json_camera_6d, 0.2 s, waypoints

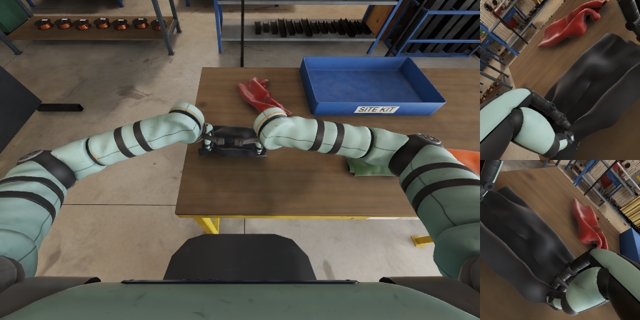R 61 -34 601, -5 63 78, 8 -77 63, 1, tips 13 32 104, 17 45 105, 4 45 105. L -100 -45 607, 2 63 78, -8 77 -63, 0, tips 13 -32 103, 18 -44 104, 4 -44 104. Base. Head 0 55. Camera 556, 0 -52 -86
{"right": {"position": [0.061, -0.034, 0.601], "rotation": [-0.996, -0.088, 0.011, 0.076, -0.775, 0.628], "gripper": 0.001, "thumb": [0.013, 0.032, 0.104], "index": [0.017, 0.045, 0.105], "middle": [0.004, 0.045, 0.105]}, "left": {"position": [-0.100, -0.045, 0.607], "rotation": [0.997, 0.047, -0.069, -0.080, 0.774, -0.628], "gripper": 0.000, "thumb": [0.013, -0.032, 0.103], "index": [0.018, -0.044, 0.104], "middle": [0.004, -0.044, 0.104]}, "base": [0.000, 0.000, 0.000], "head": [0.000, 0.959]}

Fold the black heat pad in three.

{"right": {"position": [0.063, -0.062, 0.607], "rotation": [-0.996, -0.088, 0.006, 0.065, -0.688, 0.723], "gripper": 0.000, "thumb": [0.014, 0.042, 0.100], "index": [0.017, 0.039, 0.102], "middle": [0.003, 0.042, 0.104]}, "left": {"position": [-0.097, -0.072, 0.612], "rotation": [0.997, 0.044, -0.066, -0.078, 0.686, -0.724], "gripper": 0.000, "thumb": [0.014, -0.038, 0.101], "index": [0.017, -0.039, 0.102], "middle": [0.004, -0.042, 0.103]}, "base": [0.000, 0.000, 0.000], "head": [0.000, 0.959]}
